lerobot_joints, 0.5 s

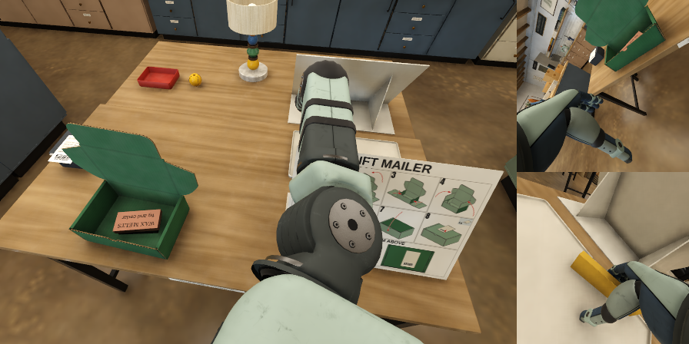R joints 112 68 -17 60 49 -68 133, 118 -620 18, -14 -8 -99, -52 85 1, 62, tips 12 3 105, 17 76 106, 3 78 105, -11 92 101. L joints 140 56 32 139 30 20 -61, 416 182 162, 10 3 -99, -81 59 -7, 81, tips 13 11 103, 18 -89 104, 3 -89 105, -10 -90 102. Torso joints 721. Base. Head -61 53. Camera 88 -65 665, 29 -53 -80, -88 -48 0
{"right_j1.pos": 112.3, "right_j2.pos": 68.0, "right_j3.pos": -17.4, "right_j4.pos": 59.9, "right_j5.pos": 48.7, "right_j6.pos": -67.7, "right_j7.pos": 132.9, "right_grip.pos": 76, "right_thumb_x.pos": 12.1, "right_thumb_y.pos": 2.7, "right_thumb_z.pos": 104.7, "right_index_x.pos": 17.3, "right_index_y.pos": 75.7, "right_index_z.pos": 105.5, "right_middle_x.pos": 3.5, "right_middle_y.pos": 78.2, "right_middle_z.pos": 104.8, "right_ring_x.pos": -11.5, "right_ring_y.pos": 92.4, "right_ring_z.pos": 101.2, "left_j1.pos": 139.7, "left_j2.pos": 56.4, "left_j3.pos": 32.0, "left_j4.pos": 138.8, "left_j5.pos": 30.4, "left_j6.pos": 19.6, "left_j7.pos": -60.7, "left_grip.pos": 100, "left_thumb_x.pos": 12.8, "left_thumb_y.pos": 10.6, "left_thumb_z.pos": 103.2, "left_index_x.pos": 17.8, "left_index_y.pos": -88.9, "left_index_z.pos": 104.3, "left_middle_x.pos": 3.2, "left_middle_y.pos": -89.4, "left_middle_z.pos": 105.4, "left_ring_x.pos": -10.4, "left_ring_y.pos": -90.2, "left_ring_z.pos": 101.8, "t1.pos": 720.7, "forward.pos": 0.0, "left.pos": 0.0, "turn_left.pos": 0.0, "pan.pos": -61.3, "tilt.pos": 53.2}

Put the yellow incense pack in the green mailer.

{"right_j1.pos": 111.6, "right_j2.pos": 69.5, "right_j3.pos": -16.5, "right_j4.pos": 58.6, "right_j5.pos": 46.7, "right_j6.pos": -68.6, "right_j7.pos": 132.2, "right_grip.pos": 54, "right_thumb_x.pos": 13.1, "right_thumb_y.pos": 6.7, "right_thumb_z.pos": 104.7, "right_index_x.pos": 17.3, "right_index_y.pos": 71.7, "right_index_z.pos": 105.5, "right_middle_x.pos": 3.0, "right_middle_y.pos": 72.2, "right_middle_z.pos": 105.5, "right_ring_x.pos": -10.1, "right_ring_y.pos": 89.5, "right_ring_z.pos": 102.4, "left_j1.pos": 139.5, "left_j2.pos": 56.0, "left_j3.pos": 32.1, "left_j4.pos": 138.7, "left_j5.pos": 30.4, "left_j6.pos": 19.6, "left_j7.pos": -60.4, "left_grip.pos": 100, "left_thumb_x.pos": 12.9, "left_thumb_y.pos": 10.5, "left_thumb_z.pos": 103.6, "left_index_x.pos": 17.8, "left_index_y.pos": -89.2, "left_index_z.pos": 104.4, "left_middle_x.pos": 3.3, "left_middle_y.pos": -89.6, "left_middle_z.pos": 105.4, "left_ring_x.pos": -10.4, "left_ring_y.pos": -90.4, "left_ring_z.pos": 101.7, "t1.pos": 720.4, "forward.pos": 0.0, "left.pos": 0.0, "turn_left.pos": 0.0, "pan.pos": -61.3, "tilt.pos": 53.2}
